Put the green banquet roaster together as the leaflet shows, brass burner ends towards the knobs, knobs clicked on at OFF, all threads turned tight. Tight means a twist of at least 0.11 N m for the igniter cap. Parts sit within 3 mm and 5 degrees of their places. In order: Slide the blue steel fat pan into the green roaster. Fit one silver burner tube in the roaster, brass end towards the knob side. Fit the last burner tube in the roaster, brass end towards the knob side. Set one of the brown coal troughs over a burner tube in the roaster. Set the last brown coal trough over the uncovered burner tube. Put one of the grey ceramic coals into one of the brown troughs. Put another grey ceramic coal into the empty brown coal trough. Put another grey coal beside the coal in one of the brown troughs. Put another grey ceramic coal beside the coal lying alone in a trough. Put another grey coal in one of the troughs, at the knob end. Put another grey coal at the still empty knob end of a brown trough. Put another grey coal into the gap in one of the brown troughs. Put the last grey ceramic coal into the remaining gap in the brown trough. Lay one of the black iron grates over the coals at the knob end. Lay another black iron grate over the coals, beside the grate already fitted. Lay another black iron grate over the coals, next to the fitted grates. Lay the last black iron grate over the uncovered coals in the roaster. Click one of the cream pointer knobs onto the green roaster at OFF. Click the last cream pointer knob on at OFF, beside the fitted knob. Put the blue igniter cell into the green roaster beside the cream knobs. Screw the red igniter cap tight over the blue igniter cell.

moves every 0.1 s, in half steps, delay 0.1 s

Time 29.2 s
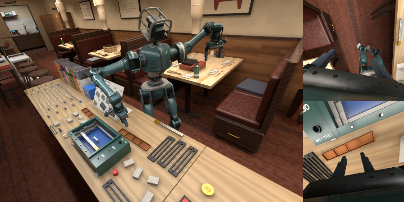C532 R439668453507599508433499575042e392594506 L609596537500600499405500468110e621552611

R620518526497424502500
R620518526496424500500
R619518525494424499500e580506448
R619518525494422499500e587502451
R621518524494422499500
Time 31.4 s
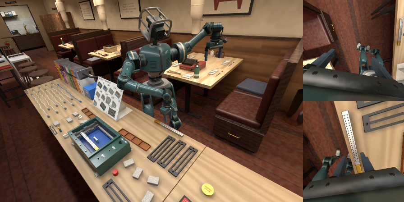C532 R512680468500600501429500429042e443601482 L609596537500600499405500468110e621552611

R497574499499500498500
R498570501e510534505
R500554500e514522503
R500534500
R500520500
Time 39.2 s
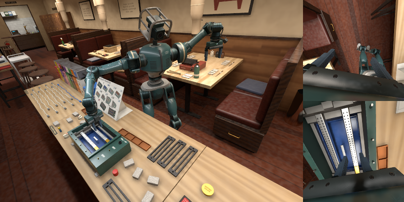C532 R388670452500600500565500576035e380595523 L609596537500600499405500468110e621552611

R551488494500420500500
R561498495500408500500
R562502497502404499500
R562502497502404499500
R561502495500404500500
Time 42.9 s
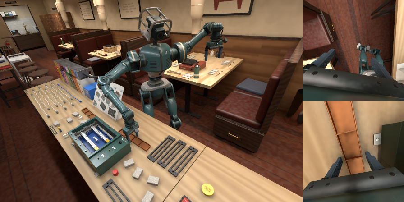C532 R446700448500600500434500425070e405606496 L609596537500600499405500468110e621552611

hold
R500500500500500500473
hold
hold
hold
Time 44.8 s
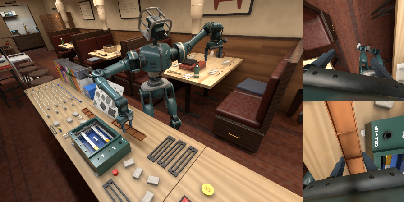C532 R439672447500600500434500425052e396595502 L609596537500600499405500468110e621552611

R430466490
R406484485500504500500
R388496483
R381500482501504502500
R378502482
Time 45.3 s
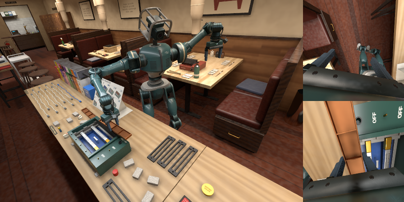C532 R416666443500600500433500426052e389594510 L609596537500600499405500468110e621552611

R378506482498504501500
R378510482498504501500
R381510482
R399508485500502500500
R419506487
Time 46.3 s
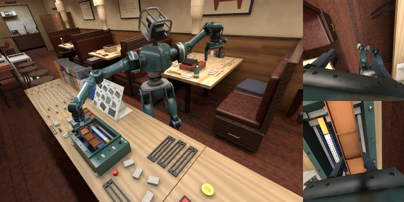C532 R373669437499600500430500429052e390597508 L609596537500600499405500468110e621552611

hold
hold
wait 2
R500514500e505500492
R500534500501502497500e511510488
R500550500e516518488
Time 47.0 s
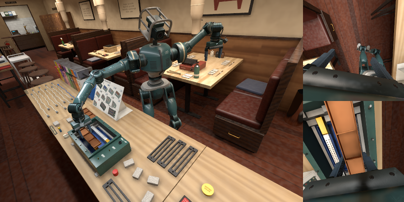C532 R372671437499600500429500429052e391597508 L609595537500600499405500468110e621551611

R498554501
R500542500
R500524500
R500510500
R499504503
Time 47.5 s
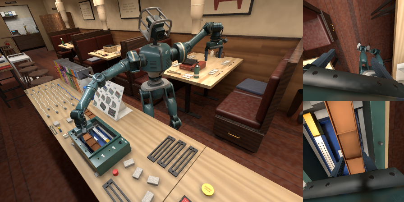C532 R372682437500600501429501430052e395603504 L609596537500600499405500468110e621552611

hold
R500500500
hold
hold
R500500500500500500510
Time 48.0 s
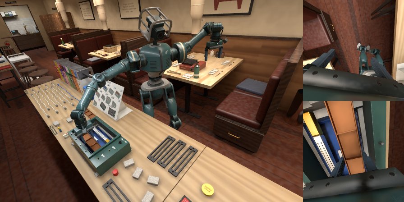C532 R372683437500600500429500430052e395603504 L609596537500600499405500468110e621552611

hold
hold
hold
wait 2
R500482500
R500460500
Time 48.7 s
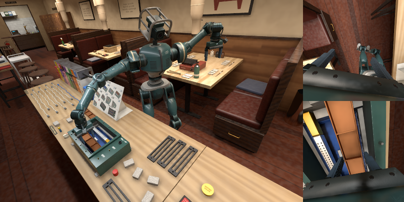C532 R372683437500600500429500430062e395603504 L609596537500600499405500468110e621552611

R499442503
R496436509500500500508
R488446533
R477466561
R466486592
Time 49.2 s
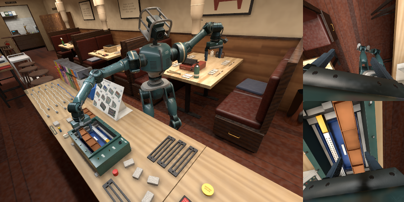C532 R371669440500600500429500429070e388596511 L609596537500600499405500468110e621552611

R460500610
R457504616
R458506618
R458504618e475500612
R458504618502502499500e485502608
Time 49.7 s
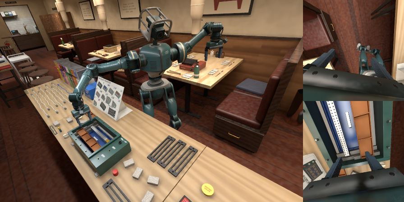C532 R361668469500600500429500430070e374594540 L609596537500600499405500468110e621552611

R459510615e493502606
R459518615e499498597
R458526614e506496593
R458530614e511498582
R458530614500502500500e515500580
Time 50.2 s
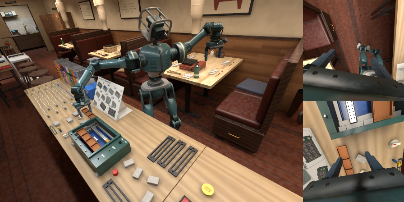C532 R349671500500600500428500430070e372594568 L609596537500600499405500468110e621552611

R459530613e518500574
R464526600e518500562
R471520582e516502544
R480514555e510502527
R489508531e505502516
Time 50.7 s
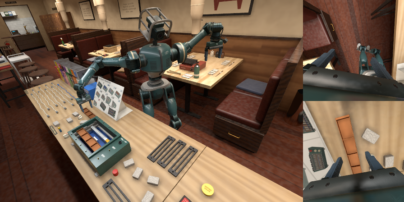C532 R340679528500600500428500431070e376594586 L609596537500600499405500468110e621552611

R494504513e501504506 Le499506498
R497502507e501502502
hold
hold
R500500500
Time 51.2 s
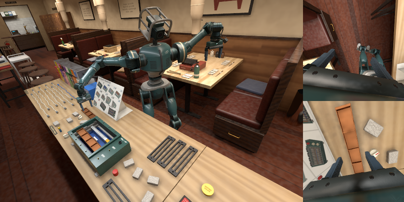C532 R338680533500600500428500431070e377594588 L609595537500600499405500468110e621551611

hold
hold
hold
R500514500
R500532500
R499556498e496528486
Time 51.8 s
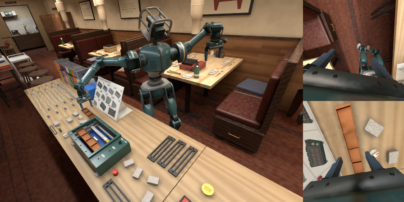C532 R338681533500600500428500431070e377595588 L609596537500600499405500468110e621551611

R500572500e496538482
R500566500e496534482
R500552500e497526483
R500534500
R500518500
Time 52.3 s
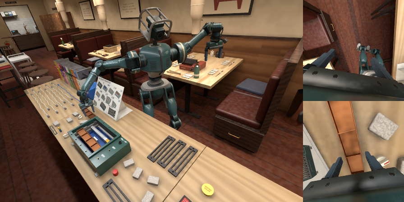C532 R338697533500600500428501431070e376603584 L609596537500600499405500468110e621552611

R500508500
R500504500
hold
hold
R500500500500500500473
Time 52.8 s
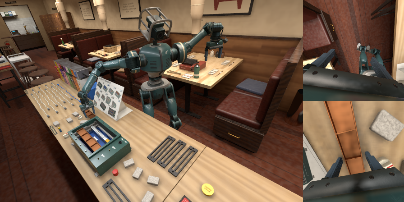C532 R338700533500600500428500431070e376604583 L609596537500600499405500468110e621552611

hold
hold
hold
hold
hold
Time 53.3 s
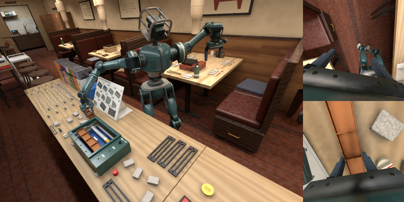C532 R338700533500600500428500431052e376604582 L609596537500600499405500468110e621552611

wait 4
R500482500
R501460497
R507430489
R515406479e504460521
R522392467
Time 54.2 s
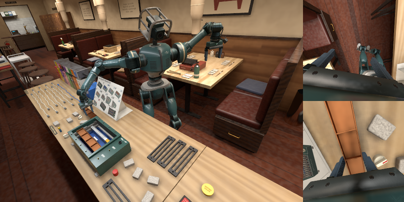C532 R338692532500600500428500431051e376599584 L609596537500600499405500468110e621552611

R527394457
R533414444
R542440431500498500500e491484475
R551466416e485498453
R559482402e481506436
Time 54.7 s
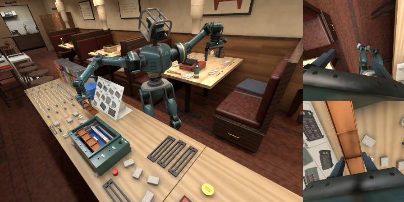C532 R346667519500600501428500430051e375590584 L609596537500600499405500468110e621552611

R563492397e482510422
R565496396e486506417
R565500396e490510408
R565498396
R563500397500498500500
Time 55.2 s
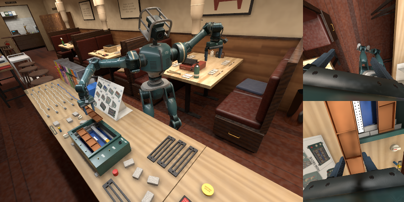C532 R363665491500600501428500430051e371592563 L609596537500600499405500468110e621552611

R563504397
R565506396
R562508400
R553510415
R540510432497498499500
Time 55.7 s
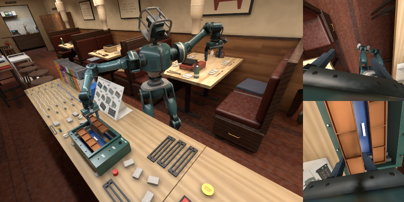C532 R380667463500600501429501430051e375594535 L609596537500600499405500468110e621552611

R526506455
R516502476
R507498489
hold
R502498499
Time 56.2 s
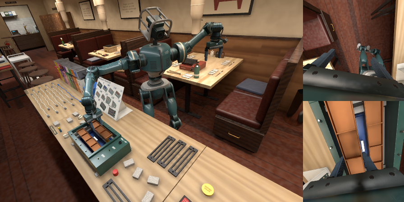C532 R387669452500600500429500429051e379595524 L609596537500600499405500468110e621552611

hold
hold
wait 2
R500516500
R498536501500502500500
R499552503
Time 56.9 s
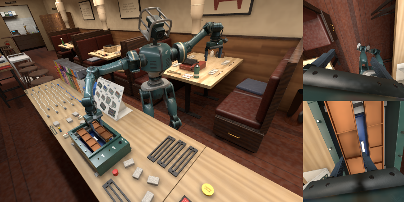C532 R387671452500600500429500429051e380595524 L609596537500600499405500468110e621552611

R501556502
R500542500
R500524500
R500512500
R500510500
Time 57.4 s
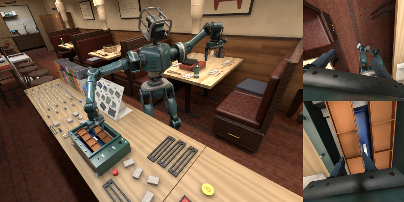C532 R387681452499600501429500430051e382598520 L609596537500600499405500468110e621552611

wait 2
R501508502
R502504503
R501504506
R499504506
R495504503
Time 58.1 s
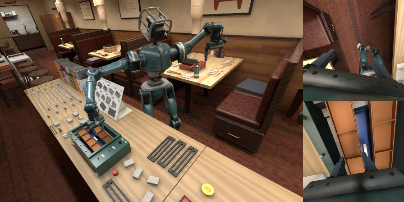C532 R387681452499600500429500430051e381598521 L609596537500600499405500468110e621552611

R493504500
R495504496
R499504494
R502502496
R505500497
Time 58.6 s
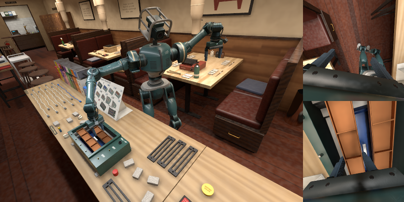C532 R387682452500600499429500429051e381598521 L609596537500600499405500468110e621552611

R506500501
R507500503
R502502503
R499502503
R498504501
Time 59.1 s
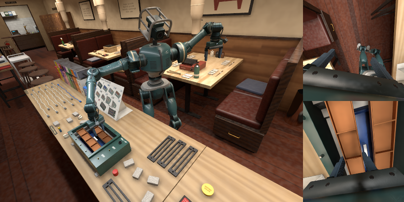C532 R387682452500600499429500430051e381598521 L609596537500600499405500468110e621552611

R498504501
hold
hold
R498504501501500502510
R498502501
hold
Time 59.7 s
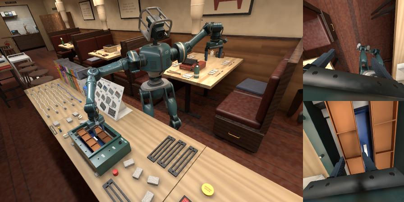C532 R387682452500600499429500429055e381598521 L609596537500600499405500468110e621552611

hold
hold
hold
hold
R500482500
R500462500
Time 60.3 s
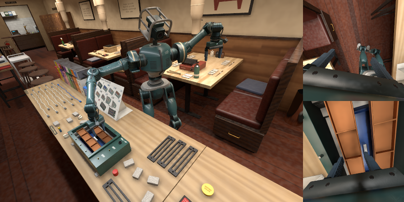C532 R387682452500600500429500429061e381598521 L609596537500600499405500468110e621552611

R497444502
R493438507500498500497
R477448524500490500500
R455468545500480500500
R432486566500472500500
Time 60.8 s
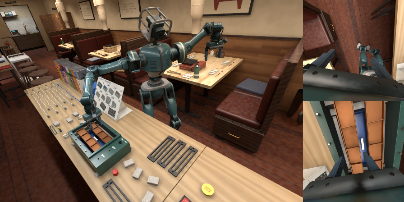C532 R384668456500600499433499426058e378595527 L609596537500600499405500468110e621552611

R419498581502466499500e475494577 Le499500498
R412504586502462499500e480498581
R412506586500462500500e483496579
R415506586501462502500e489494573
R417506582501464502500e494494565
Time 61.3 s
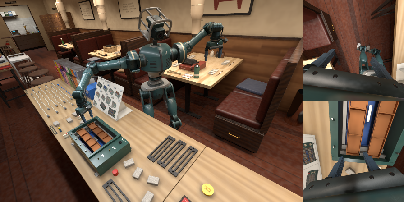C532 R361668478500600500460500408058e372593547 L609596537500600499405500468110e621552611

R426512574501468502500e495500553
R434522565500470500500e498500539
R435544562500470500500e499502524
R432558566500472500500e498506515
R440556559501474502500e501512509 Le501502502
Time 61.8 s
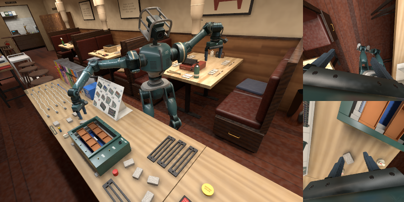C532 R342675497500600500489500401058e371593560 L609596537500600499405500468110e621552611

R451546547501478502500
R470530531500486500500
R484518517500492500500
R493508507
R495504503
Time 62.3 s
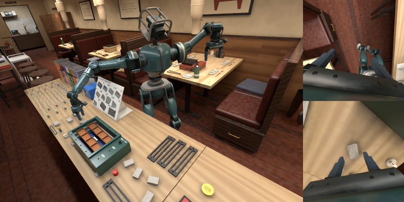C532 R333685507500600500503500400058e371595561 L609596537500600499405500468110e621552611

hold
hold
hold
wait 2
R500516500500498500500
R501532497
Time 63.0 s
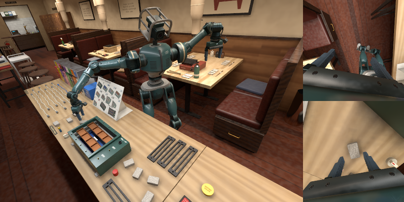C532 R333685507500600500503500400058e371595560 L609596537500600499405500468110e621552611

R501546497500498500500
R499550498
R499538498500498500500
R499520498
R500510500
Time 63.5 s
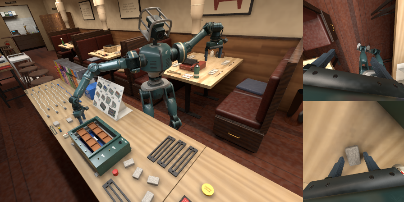C532 R333696506500600501505501400058e372598554 L609596537500600499405500468110e621552611

R501506502
hold
hold
R499500498500500500473
hold
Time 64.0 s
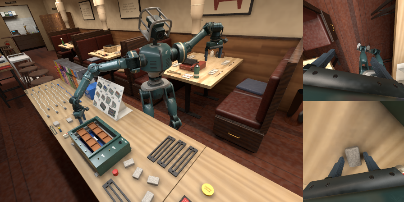C532 R333697506500600501505501400058e372599553 L609596537500600499405500468110e621552611

R500500500
hold
hold
hold
R500500500500500500492
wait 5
R502482499e500498519
R503458493500504500500
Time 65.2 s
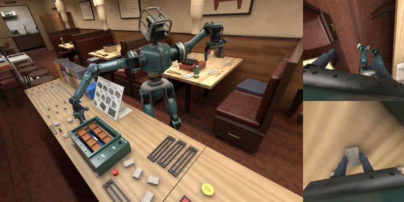C532 R333697506500600501505501400039e372599553 L609596537500600499405500468110e621552611

R510432475500514500500
R521412451500524500500
R529404433500532500500
R533408421500538500500
R539422407500544500500e503498456
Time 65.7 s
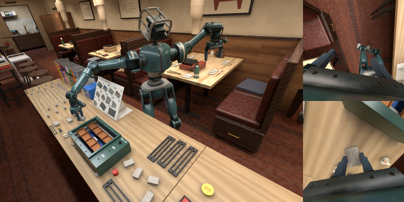C532 R336678497499600500489500401039e371594556 L609596537500600499405500468110e621552611

R543438398500548500500e508506436
R544460390500552500500
R547482386500554500500
R543502395500550500500
R536514414498542501500
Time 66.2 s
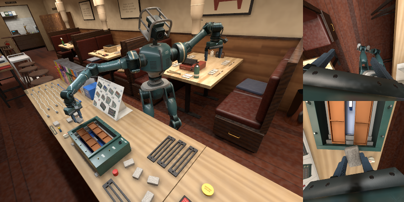C532 R348664469500600501447500415039e374594537 L609596537500600499405500468110e621552611

R522520449498528501500
R510520478
R501514494498504501500
R499508498
R500504500500500500500
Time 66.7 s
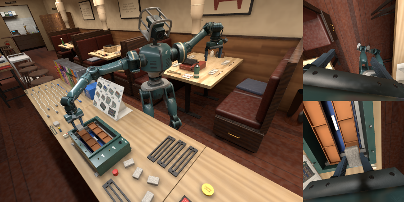C532 R353669457499600500429499429039e380596524 L609596537500600499405500468110e621552611

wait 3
R500500500
hold
hold
R500514500
R501528502
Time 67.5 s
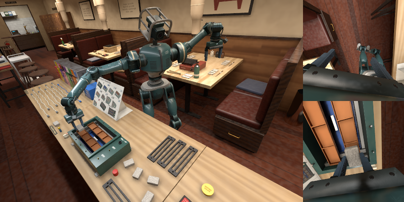C532 R353670456499600500429499429039e380596524 L609596537500600499405500468110e621552611

R501536502
R501534502
R498526501
R498516501
R500508500
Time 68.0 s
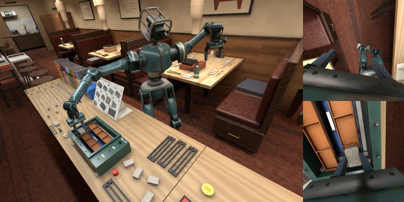C532 R353678457499600500429499429039e381598522 L609596537500600499405500468110e621552611

R502504499499500498500
hold
hold
hold
R498500501500500500513
R498498501
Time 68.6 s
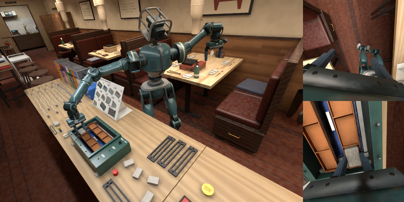C532 R353679457500600500429500429039e381598521 L609596537500600499405500468110e621552611

hold
hold
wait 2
R500484500 L511510507500500500460
R501466502 L527524516499500498460
R507444507 L551542532498500497460
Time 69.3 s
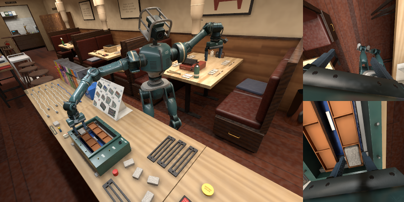C532 R353678457500600500429500429052e381598522 L610596538500600499405500468109e622553612

R514432515 L566556541497500495460e529590543
R523432526 L566558541497498495468e519582545
R531440535 L558552537e501548547
R537444541 L555550536500500496500e480500550
R549440552 L567558543499500494500e465476557
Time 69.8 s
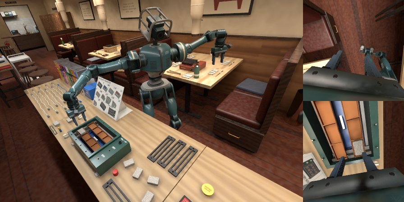C532 R358661462499600500429499429052e375594534 L625610547503600497405502468063e627571622

R558432563 L578568550496500493500e462476557
R561426568e488508571 L585574553497500495500e469486545
R561426568e493512561 L584574551497500495500e475490532
R563428567e496510554 L584574551497500495500
R560428566 L582572552497498495500
